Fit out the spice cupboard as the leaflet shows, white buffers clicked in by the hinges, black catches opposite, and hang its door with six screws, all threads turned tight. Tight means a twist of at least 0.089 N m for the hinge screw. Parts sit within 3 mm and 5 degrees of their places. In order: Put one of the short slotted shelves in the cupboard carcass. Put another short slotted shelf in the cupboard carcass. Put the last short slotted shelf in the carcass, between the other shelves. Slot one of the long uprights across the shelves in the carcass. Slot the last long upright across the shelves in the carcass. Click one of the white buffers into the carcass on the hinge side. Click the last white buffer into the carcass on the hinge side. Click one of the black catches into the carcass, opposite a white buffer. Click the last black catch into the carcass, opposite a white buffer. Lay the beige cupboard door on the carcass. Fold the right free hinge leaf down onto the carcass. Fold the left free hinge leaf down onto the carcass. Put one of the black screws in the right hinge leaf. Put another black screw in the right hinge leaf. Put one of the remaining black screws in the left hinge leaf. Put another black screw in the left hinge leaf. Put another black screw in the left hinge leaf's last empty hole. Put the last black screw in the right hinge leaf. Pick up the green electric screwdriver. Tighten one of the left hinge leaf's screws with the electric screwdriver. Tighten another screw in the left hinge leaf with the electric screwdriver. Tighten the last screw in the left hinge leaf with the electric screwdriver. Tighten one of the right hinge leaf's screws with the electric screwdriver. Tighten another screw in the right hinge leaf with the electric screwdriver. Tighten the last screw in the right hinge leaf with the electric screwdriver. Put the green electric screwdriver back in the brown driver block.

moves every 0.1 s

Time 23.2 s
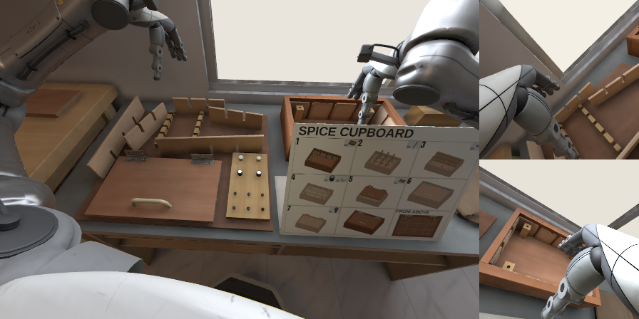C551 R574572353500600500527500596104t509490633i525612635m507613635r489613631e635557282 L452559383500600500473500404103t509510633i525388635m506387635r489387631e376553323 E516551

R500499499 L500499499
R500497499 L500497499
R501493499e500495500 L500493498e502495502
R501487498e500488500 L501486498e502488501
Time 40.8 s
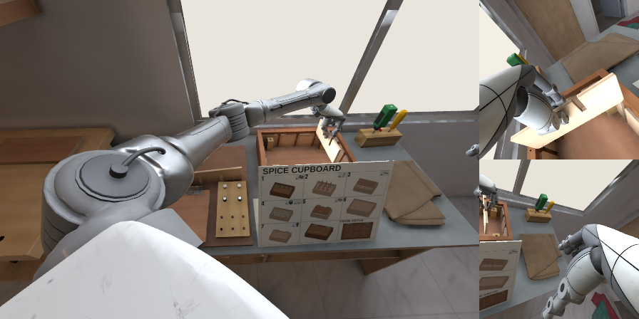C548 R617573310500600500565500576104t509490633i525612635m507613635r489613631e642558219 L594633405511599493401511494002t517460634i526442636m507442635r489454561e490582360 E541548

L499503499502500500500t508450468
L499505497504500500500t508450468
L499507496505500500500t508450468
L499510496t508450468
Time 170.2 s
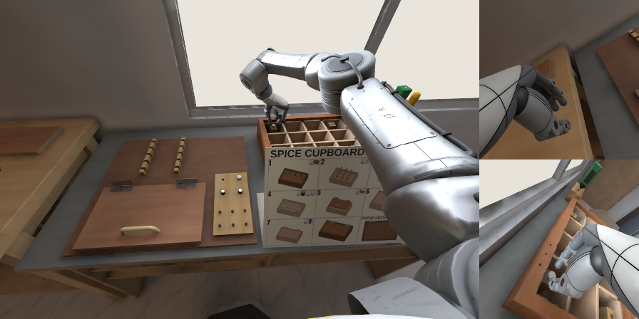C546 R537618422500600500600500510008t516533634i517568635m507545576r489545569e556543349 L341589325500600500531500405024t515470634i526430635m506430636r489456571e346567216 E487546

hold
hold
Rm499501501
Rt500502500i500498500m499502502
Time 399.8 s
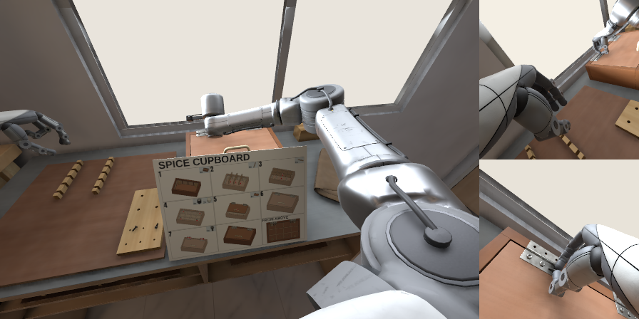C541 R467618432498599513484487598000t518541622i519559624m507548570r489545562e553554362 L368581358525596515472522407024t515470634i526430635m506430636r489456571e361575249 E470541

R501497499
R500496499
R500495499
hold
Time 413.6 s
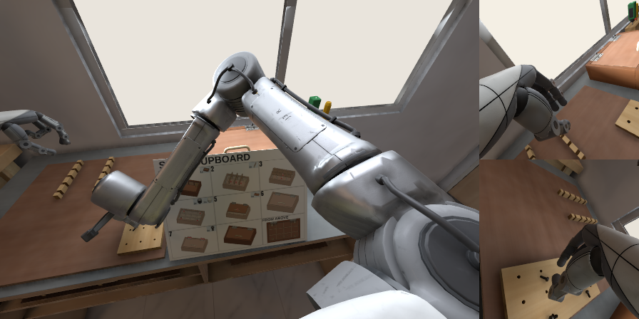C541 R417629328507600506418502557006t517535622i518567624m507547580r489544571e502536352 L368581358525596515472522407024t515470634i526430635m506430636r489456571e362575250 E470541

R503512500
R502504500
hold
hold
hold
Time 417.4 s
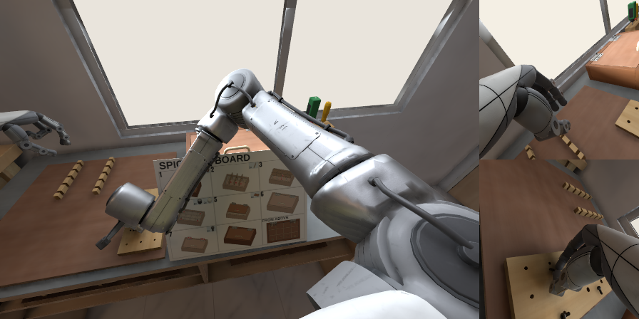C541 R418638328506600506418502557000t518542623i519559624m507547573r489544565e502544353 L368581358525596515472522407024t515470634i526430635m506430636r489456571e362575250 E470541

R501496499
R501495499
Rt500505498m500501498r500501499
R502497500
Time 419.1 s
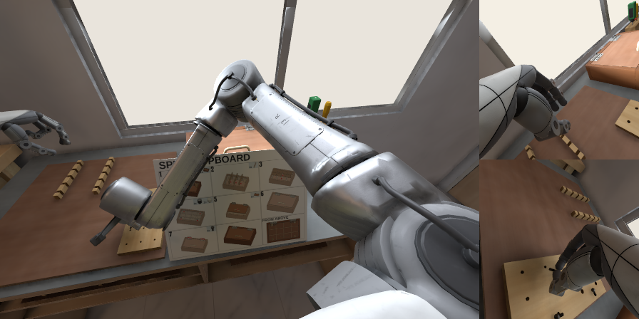C541 R417633328506600506418502557000t518542622i519559624m507548569r489546562e502539352 L368581358525596515472522407024t515470634i526430635m506430636r489456571e362575250 E470541

hold
hold
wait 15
R499486499
R497473500
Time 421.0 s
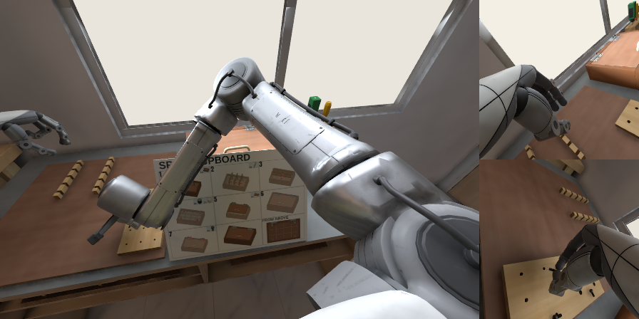C541 R417630328506600506418501557000t518542622i519559624m507548569r489546562e502538352 L368581358525596515472522407024t515470634i526430635m506430636r489456571e362575249 E470541

R496461502e502469496
R496456505t500506498
R498453514t500506498
R502457524t500506498
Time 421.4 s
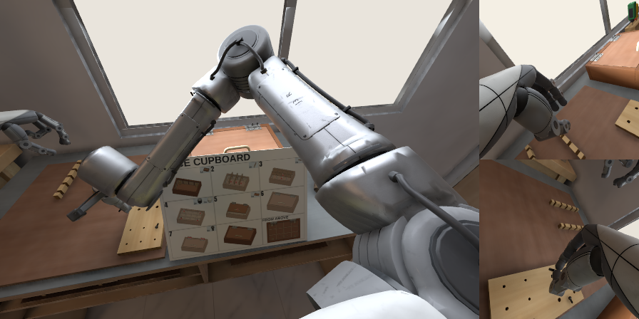C541 R415612332506600506418501557000t518542623i519559624m507548569r489546562e505525351 L368581358525596515472523407024t515470634i526430635m506430636r489456571e362575250 E470541

R506465536t500506497e522475502
R510473545t500506497
R513481550t500506497
R515487552t500506497
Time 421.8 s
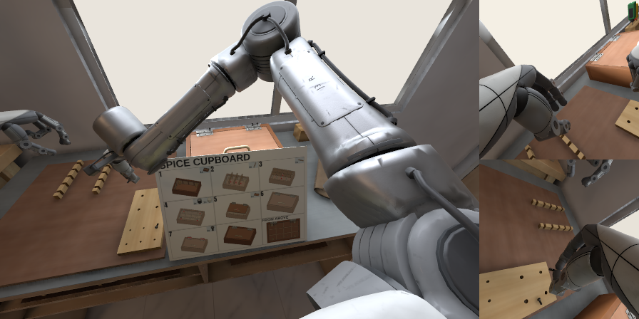C541 R419602350506600506418502557000t518542622i519559624m507548569r489546562e516516353 L368581358525596515472522407024t515470634i526430635m506430636r489456571e362575250 E470541

R515490554t500506498
R516490554501500499500t500506498e519497504
R517491554503499499500t500506498e515496502
R517493553505498498500t500506497
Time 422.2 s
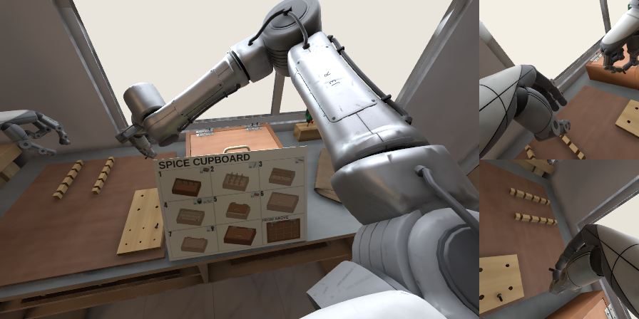C541 R425599373508599508417502556000t518542623i519559624m507548569r489546562e525514355 L368581358525596515472522407024t515470634i526430635m506430636r489456571e362575249 E470541

R519496551507498497500t500506497
R520498551510498496500t500506497
R522500550512497495500t500506498
R522502548514496494500t500506498e504506503
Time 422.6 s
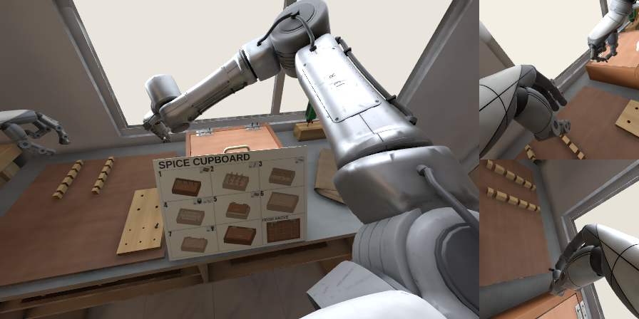C541 R433598395513597522415500552000t518542623i519559624m507548569r489546562e530516356 L368580358525596515472522407024t515470634i526430635m506430636r489456571e362575249 E470541

R523504545515495494500t500506498e503507503
R521506540516494493500t500506497
R521508536516494493500t500506497
R520508533517495493500t500506497
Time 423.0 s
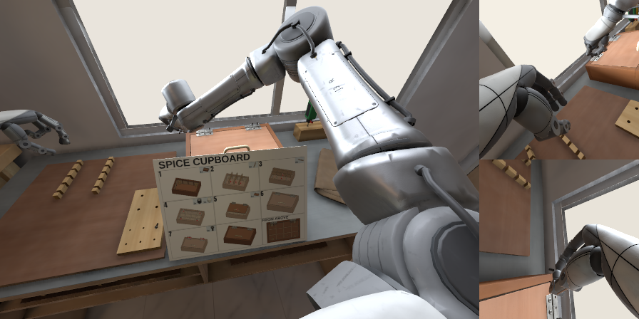C541 R442601412520588544411498545000t518542622i519559624m507548569r489546562e533519357 L368580358525596515472522407024t515470634i526430635m506430636r489456571e362575249 E470541

R521509531517495493500t500506498
R520510528517495493500t500506498
R520511527517494493500t500506498
R519512526517494492500t500506497e503520505
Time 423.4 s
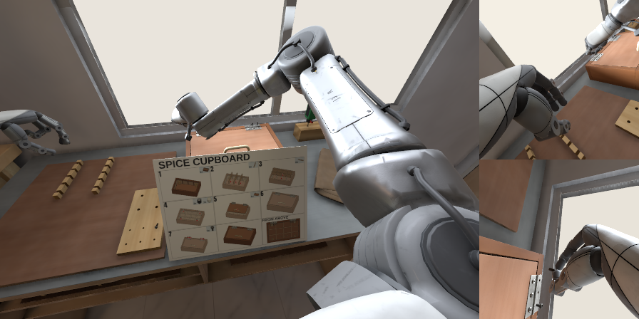C541 R450605425524572565407498537000t518542623i519559624m507548569r489546562e536526360 L368580358525596515472522407024t515470634i526430635m506430636r489456571e361575249 E470541

R519514525517495492500t500506497
R518514524516495493500t500506497
R516515521514495494500t500506497
R513514518511496495500t499506498i500496499
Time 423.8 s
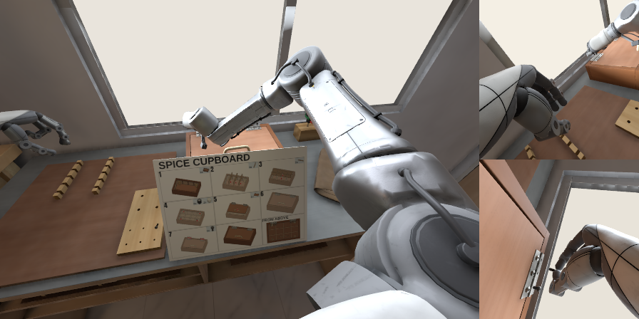C541 R456610436525554580405500530000t518542622i519559624m507548569r489546562e539535361 L368581358525596515472522407024t515470634i526430635m506430636r489456571e361575249 E470541

R509513511507498497500t499506498
R505512506503499499500t500506497
Rt500506497i501496498
R501502499t500506497
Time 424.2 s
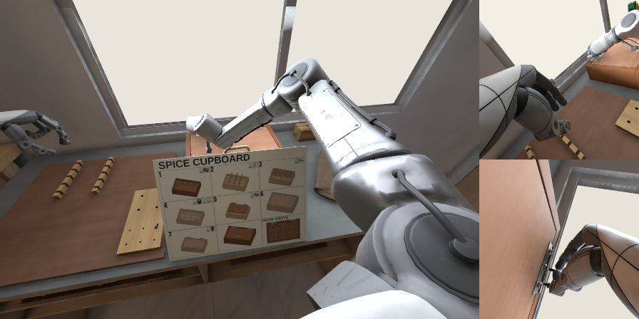C541 R458614439525550583404500529000t518542622i519560624m507548569r489546562e539541362 L368581358525596515472522407024t515470634i526430635m506430636r489456571e361575249 E470541

R501499499t499506498
Rt499506497
Rt499506497
Rt499506497
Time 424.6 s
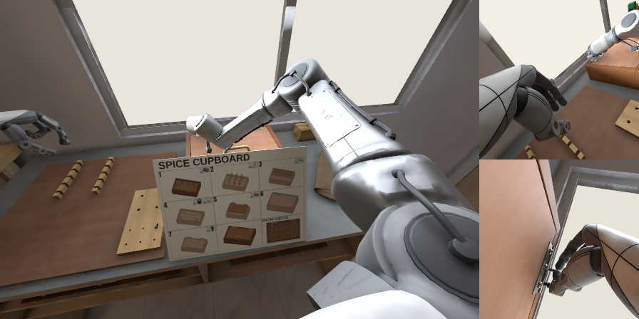C541 R458615439525550583404500529000t518542622i519560624m507548569r489546562e540541362 L368581358525596515472522407024t515470634i526430635m506430636r489456571e361575249 E470541

Rt499506498
Rt499506498
Rt499506498
Rt499506497
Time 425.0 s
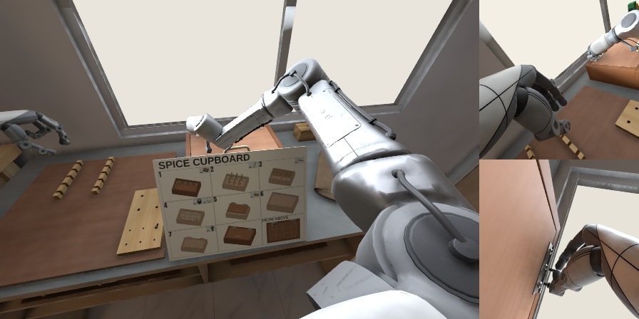C541 R458615439525550583404500529000t518542623i519560624m507548569r489546562e540541362 L368581358525596515472522407024t515470634i526430635m506430636r489456571e361575249 E470541

R500498499t499506497
Rt499506497
Rt499505498
Rt499505498
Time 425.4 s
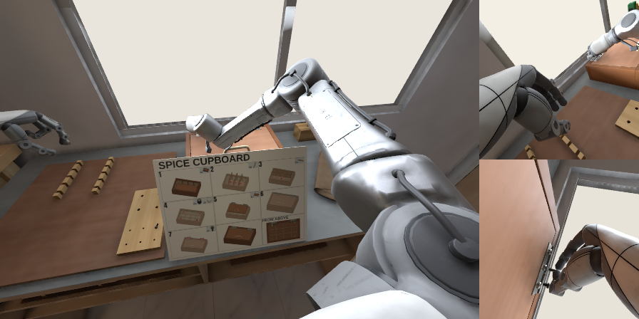C541 R458614439525550583404500529000t518542622i519560624m507548569r489546562e539541362 L368581358525596515472522407024t515470634i526430635m506430636r489456571e361575249 E470541

Rt499505498
Rt499506498
Rt499506498
R501500498499501500500t499505497
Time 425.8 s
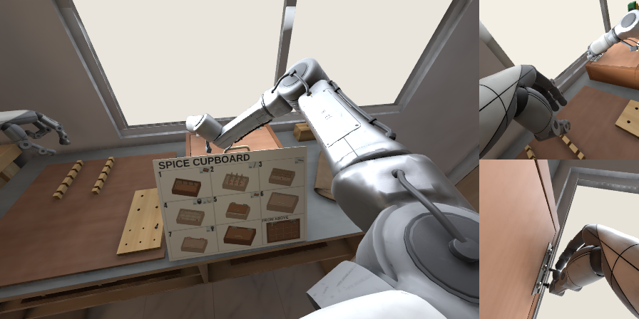C541 R458614439525550583404500529000t518542623i519560624m507548569r489546562e539541362 L368581358525596515472522407024t515470634i526430635m506430636r489456571e361575249 E470541

R501500498499502501500t499505497
R500500499499503501500t499505497
Rt499506498
Rt499506498
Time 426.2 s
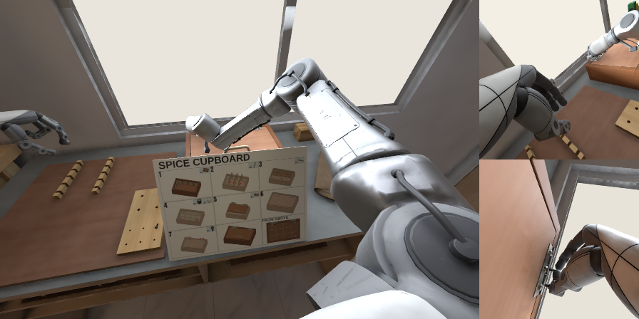C541 R458615438527552581405500532000t518542622i519560624m507548569r489546562e538541362 L368581358525596515472522407024t515470634i526430635m506430636r489456571e361575249 E470541

Rt499506498
Rt499506498
Rt499506498
Rt499506497
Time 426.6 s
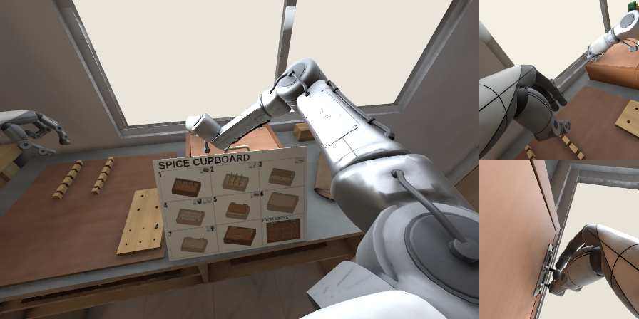C541 R458615438527552581405500532000t518542623i519560624m507548569r489546562e538541362 L368581358525596515472522407024t515470634i526430635m506430636r489456571e361575249 E470541

Rt499506497
Rt499505497
Rt499505498
Rt499506498
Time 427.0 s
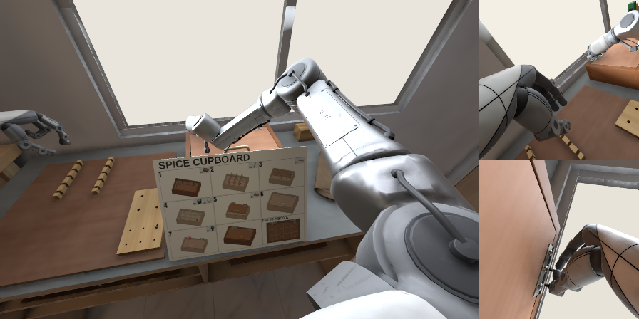C541 R458615438527552581405500532000t518542622i519560624m507548569r489546562e538541362 L368581358525596515472522407024t515470634i526430635m506430636r489456571e361575249 E470541

R501500499t499506498
Rt499506498
R501500499t499505498
R501500499t499505498
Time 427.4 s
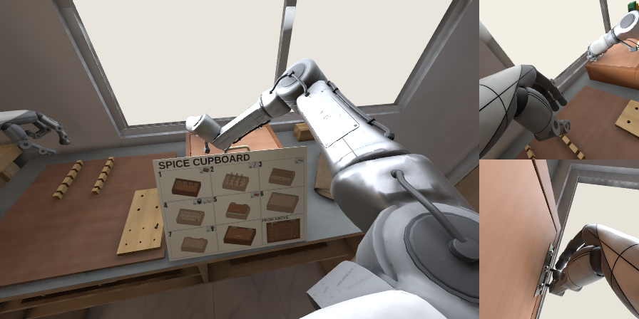C541 R458615438527552581405500532000t518542622i519560624m507548569r489546562e538541362 L368581358525596515472522407024t515470634i526430635m506430636r489456571e361575249 E470541

R501501498t499505497e493502500
Rt499505497
Rt499505498
Rt499506498
